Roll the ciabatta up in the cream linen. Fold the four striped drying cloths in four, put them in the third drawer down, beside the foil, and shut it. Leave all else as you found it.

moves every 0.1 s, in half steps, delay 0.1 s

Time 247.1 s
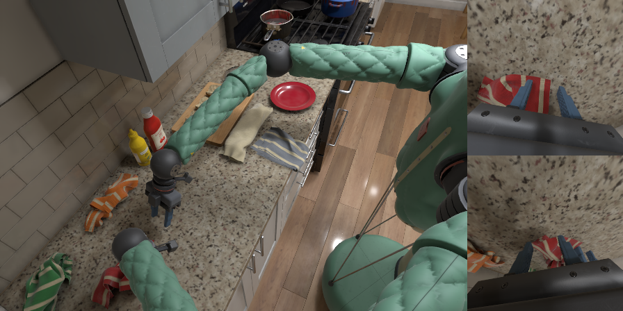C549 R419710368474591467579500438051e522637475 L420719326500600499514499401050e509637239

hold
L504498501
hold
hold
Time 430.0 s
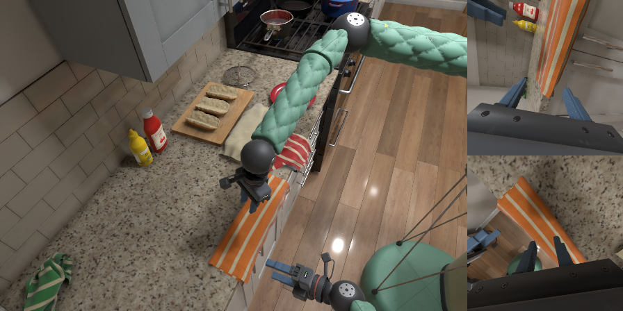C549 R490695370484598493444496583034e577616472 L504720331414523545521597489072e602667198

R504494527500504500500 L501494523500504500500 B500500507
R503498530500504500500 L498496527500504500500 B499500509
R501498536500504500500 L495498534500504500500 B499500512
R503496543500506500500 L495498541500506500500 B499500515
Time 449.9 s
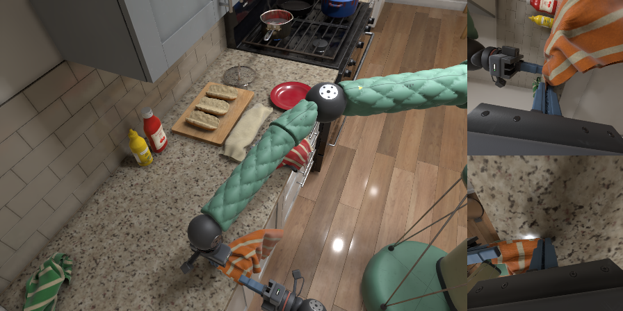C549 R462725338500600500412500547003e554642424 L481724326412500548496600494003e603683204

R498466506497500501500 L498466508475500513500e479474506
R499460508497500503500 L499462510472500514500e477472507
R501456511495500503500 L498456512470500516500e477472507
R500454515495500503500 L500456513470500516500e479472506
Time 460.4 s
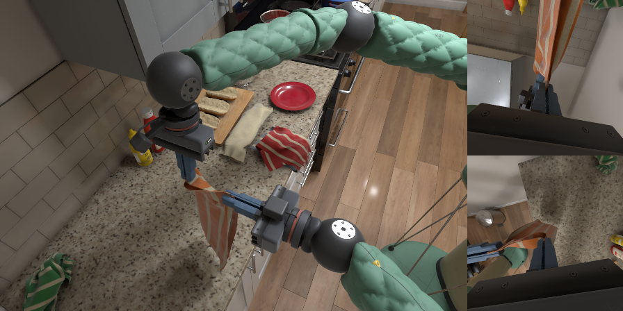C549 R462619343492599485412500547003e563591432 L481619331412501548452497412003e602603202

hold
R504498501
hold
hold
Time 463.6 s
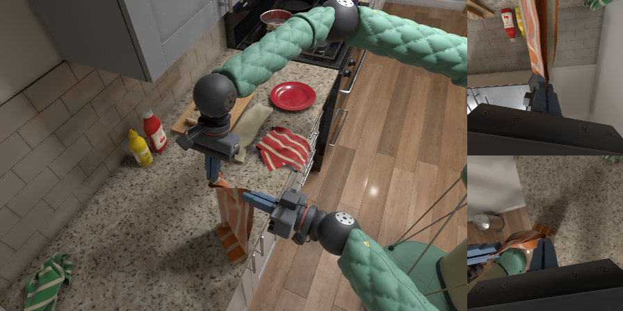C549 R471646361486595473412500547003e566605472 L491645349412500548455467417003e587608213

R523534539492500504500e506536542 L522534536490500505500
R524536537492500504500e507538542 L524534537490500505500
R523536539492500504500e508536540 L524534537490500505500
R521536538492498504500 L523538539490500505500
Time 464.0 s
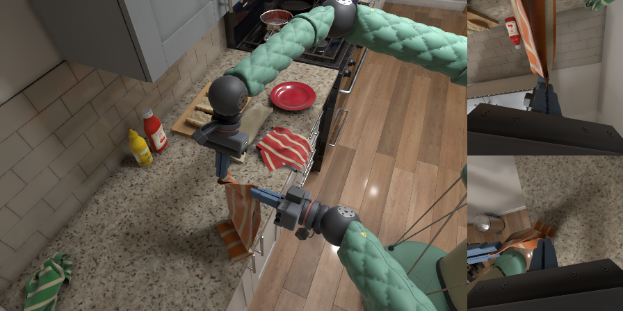C549 R476654369483593468412500548003e570610485 L495654357412500548456458420003e581610219

R521536538492498504500 L521538538490500505500e461512544
R521536538492500504500 L521536538490500505500e461512544
R521536538494500504500 L520534536490500505500e463514543
R522534536494500504500 L522536536490500505500e463516545
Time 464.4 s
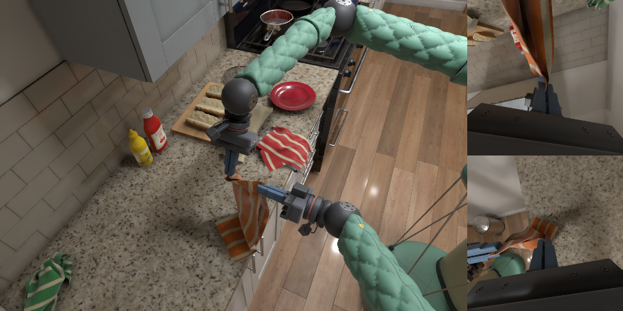C549 R480663377480590462412500547003e574616496 L499662365412500548458451423003e574611227

R524536537492500504500 L524538537490500505500e463518545
R521536538492500504500 L522536536490500505500e463518549
R521536538492500504500 L521536538490500505500e464518547
R521536538492500504500 L521534538490500505500e465520550
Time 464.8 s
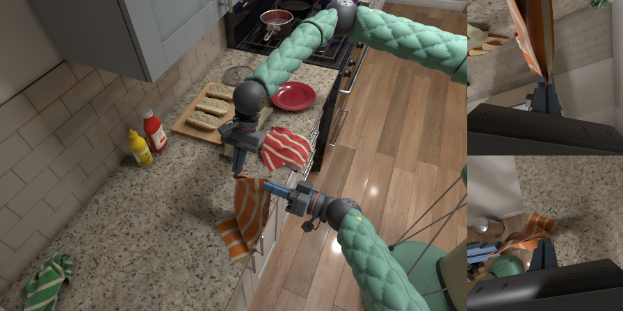C549 R484671385477588458412500547003e580622506 L503671373412500548460444427003e567614236

R522534536492500504500 L522534536489500507500e467520550
R522534536492500504500 L524536537490500505500e467522550
R522534536494500504500 L522536536490500505500e468522553
R522534536494500504500 L522534536492500504500e470524555
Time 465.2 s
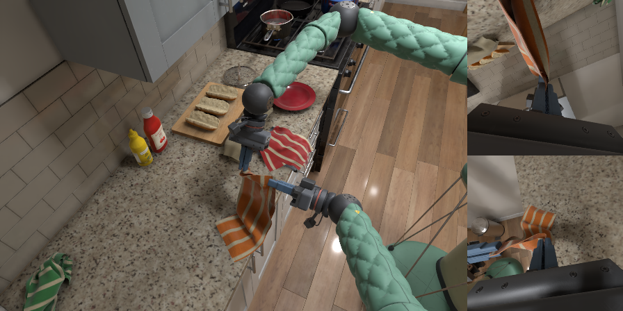C549 R489680393475584453412500547003e587629516 L508679381412500548463437432003e561617246

R522538536495500503500 L522536536492500504500e471528552
R522534536495500503500 L523534535492500504500e473526552
R524534537494500504500 L523536535492500504500
R523534535492500504500 L524534535492500504500
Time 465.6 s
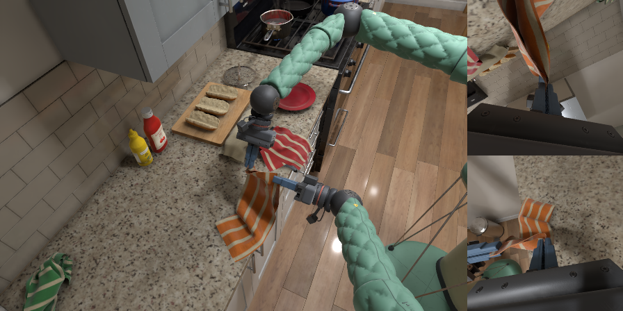C549 R493688401473582449412500547003e594635524 L512688389412500548464432435003e555622257

R523534535493500502500 L524534535492500504500
R523534535495500503500 L521534534492500506500
R521532534494500504500 L523534535492500506500
R521534534494500504500e527528521 L523532535492500504500e482528557
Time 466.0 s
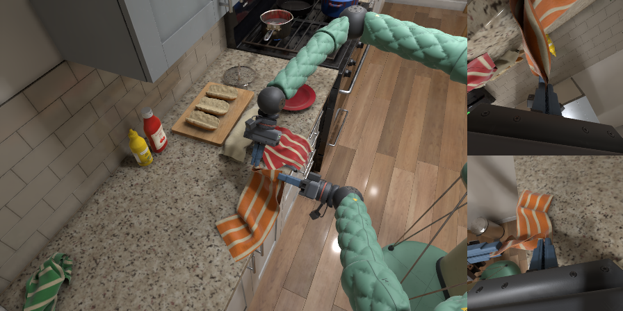C549 R498696410471578445412500547003e602642532 L517696397412500548467427440003e551628268

R521532534494500504500e527524521 L523532535493500502500e483526553
R521528532495500503500 L521530532492500504500e485528552
R517522524497500503500 L515524524e488522543
R512514516497500501500 L512514514497500501500
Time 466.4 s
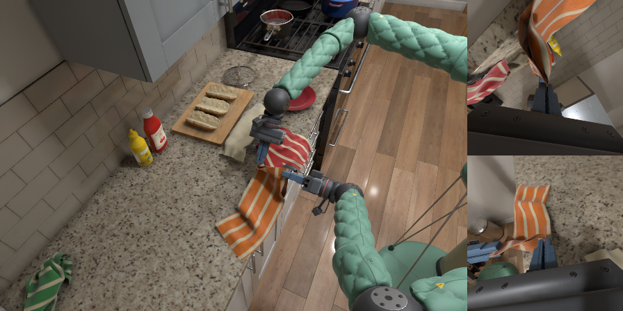C549 R502704417469575442412500547003e610645537 L521703405412500548469423444003e548632278

R507506504 L507504504
hold
hold
hold
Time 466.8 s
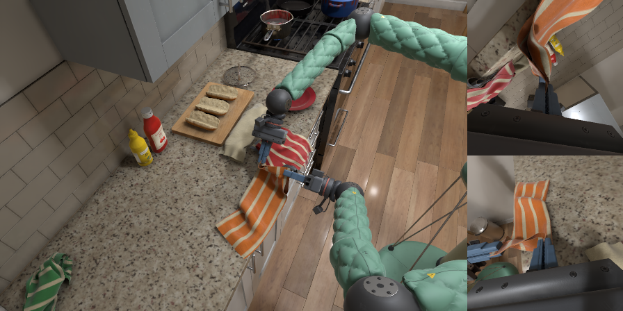C549 R503705419469575441412500547003e611646538 L522705407412500548469423444003e548633279

L503498499
hold
L503498497
R502496494 L502498494
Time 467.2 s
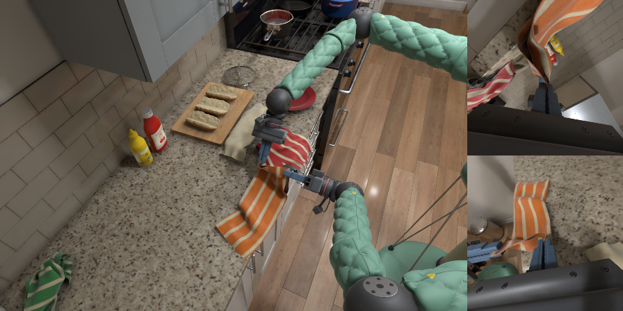C549 R503705419469574441412501547003e611646538 L522705407412500548469423444003e548633279

L500498494
L502498494
R501498496
hold
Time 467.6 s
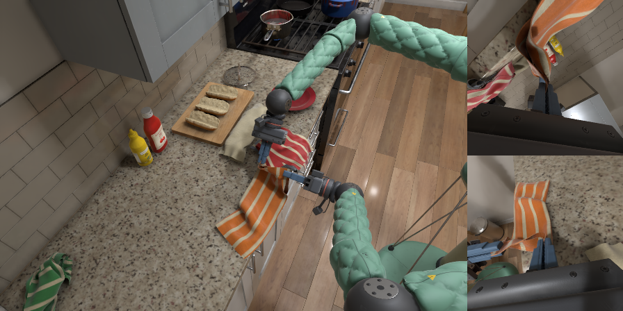C549 R503705418469575441412501547003e610646538 L522705406412500548469423444003e548633279

hold
R503496499
R503498499499500502500 L503498499497500501500
R504504501 L504504501494500504500e499520504
R505510504497500503500 L507510504489500507500e499534504
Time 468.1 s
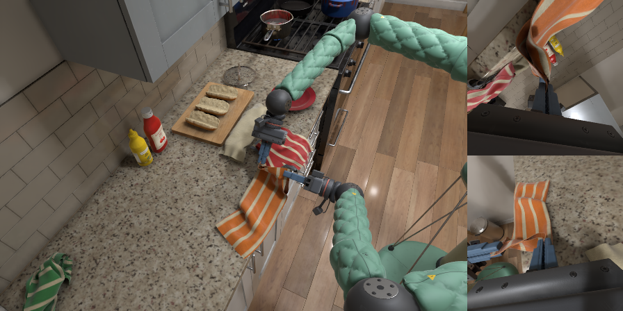C549 R503706418468574441412500547003e611647538 L522706406412500548470422445003e548634279

R506520506494500506500 L508520509482500509500e496538511
R510528509492500506500 L511526512477500512500e493526527
R511534512489500507500e504526499 L512532514474500515500e495536528
R508530513489500507500e515538505 L512532514472500514500e495542523
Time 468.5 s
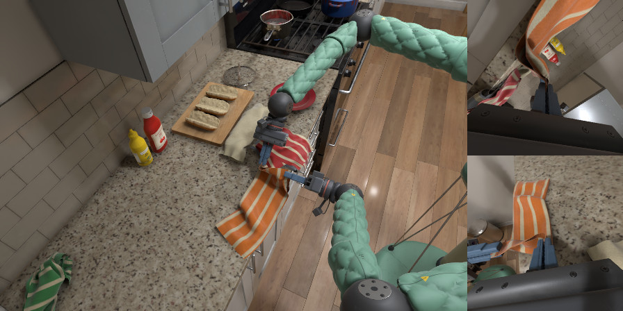C549 R504711420466570437412500547003e615650540 L523711409412500548476413457003e547640282

R507528511489500507500e515546505 L510534509472500514500e498534525
R508528507487500506500 L508534509472500516500e497532522
R508522507489500507500 L508532507472500516500e499536516
R506518506489500507500 L507528504477500514500e499528523
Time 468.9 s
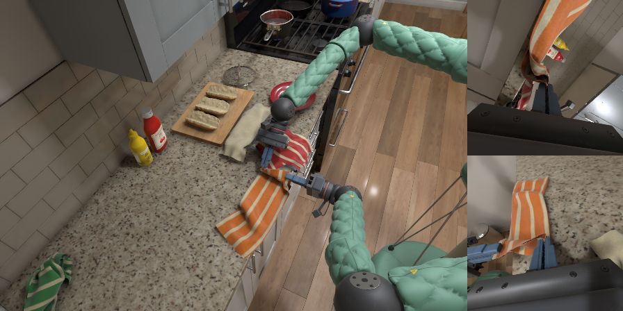C549 R505718423463562431412500547003e620657542 L525719412412500548487404476003e546647286

R505514504 L505522504482500509500
R506508502495500503500 L506514502487500506500
R504500499
L503500499
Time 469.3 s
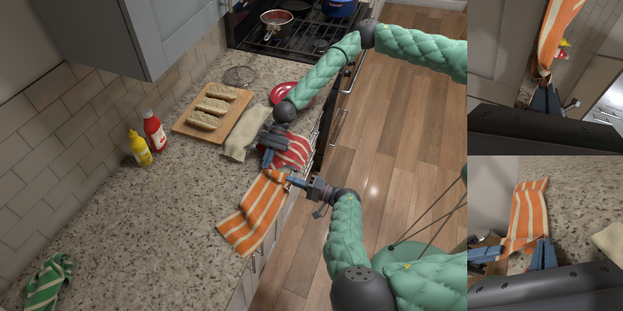C549 R506721424461557428412500547003e622661543 L525724413412500548494401488003e546648289

hold
hold
hold
R501492498504500499500 L501490496503500497500
R501484496507500498500 L501480496510500495500
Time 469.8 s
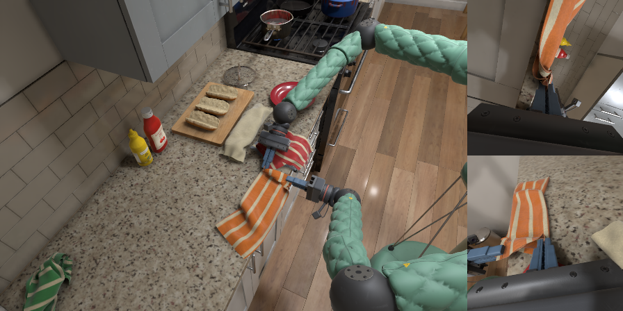C549 R506721424461558428412500547003e622660543 L525724413412500548493401488003e546648289

R500474494509500497500 L502470494518500491500
R498470493513502494500 L501464492525500487500
R499468491515500492500 L499460489528500484500
R499466491517500493500 L499460491530500484500
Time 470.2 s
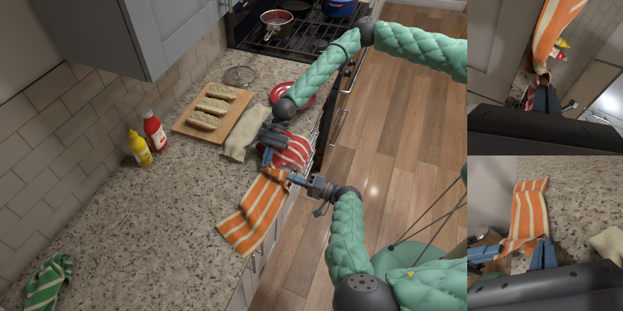C549 R505717423463564433412500548003e618655542 L525717412412500548485405473003e547649282

R498468493515500492500 L501464492530500484500
R498470493515500492500e466470481 L499466491530500484500
R501474492515500492500 L499470491530500484500
R499472491515500492500 L499470491530500484500
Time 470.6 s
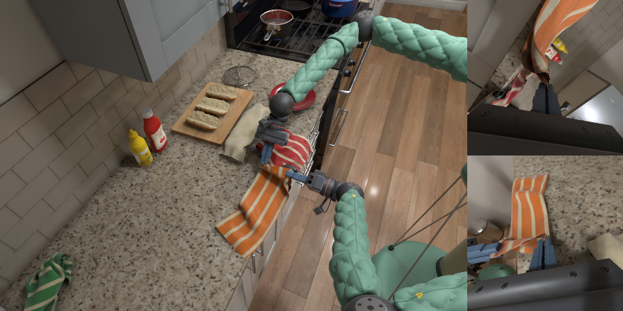C549 R505710422468574440412500547003e613647540 L524710411412501548474416453003e549652274

R499474491515500492500 L499472491530500484500e509518473
R497472491514500494500 L499472491530500484500e509520478
R499476489514500494500 L499474491530500484500e510524474
R499474489515500492500 L499476491530500484500e511526478
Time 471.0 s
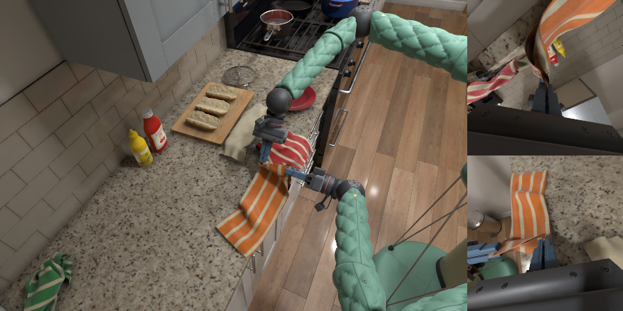C549 R504706421472581449412499547003e608642536 L523705409412501548464432436003e551656268

R497476491515500492500 L499476489530500484500e512526475
R497478491515500492500 L499478489532500485500e512526476
R499482489513500494500 L497482489530500484500e513530479
R499480491513500494500 L497486491528500486500e512530481
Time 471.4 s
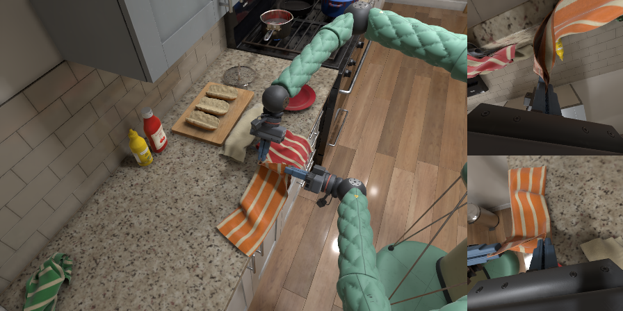C549 R503701419477588458412500547003e603636532 L522701407412501548457454422003e554661262

R499486491510500495500 L500488494520500490500e508520488
R500488494507500498500 L500490494514500494500
R501494496 L501494496509500497500
hold
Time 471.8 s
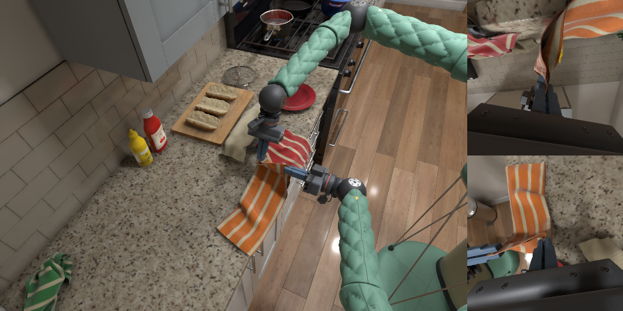C549 R502699418480591463412500547003e600634530 L522699406412501548454468417003e556664260

L503498499500500500500
hold
hold
hold
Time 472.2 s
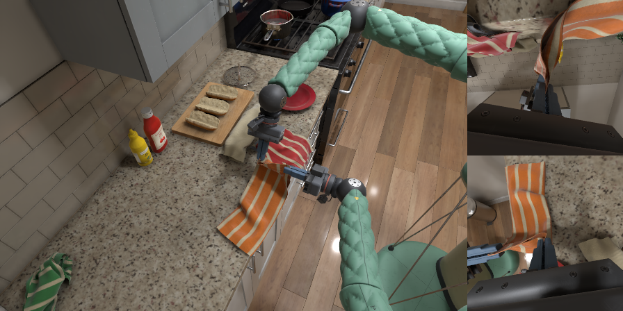C549 R502699418480591463412500547003e600634530 L522699406412501548454468417003e556664259

L503496497
R503496497 L503496497
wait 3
R501498496500500500528
hold
hold
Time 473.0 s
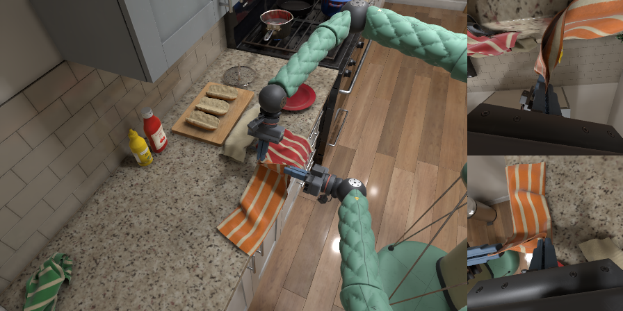C549 R502699417480591463412500547019e600634529 L522699406412501548454468417003e556664259

R503496499
hold
hold
hold
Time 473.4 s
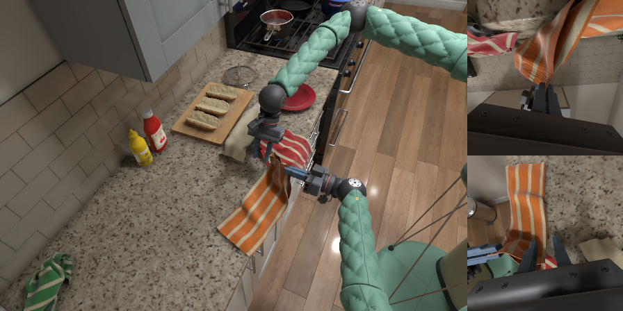C549 R502699417480591463412500547031e600634529 L522699406412501548454468417003e556664259

hold
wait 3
R507484504
R511468512
R513450519
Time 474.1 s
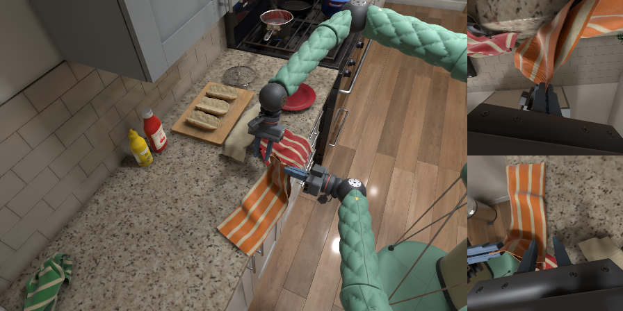C549 R503696419480591463412500547031e601633531 L522699406412501548454468417003e556664259

R513442519503500499500
R507450511505500497500e492476491
R497464495508500494500
R484474478513500494500
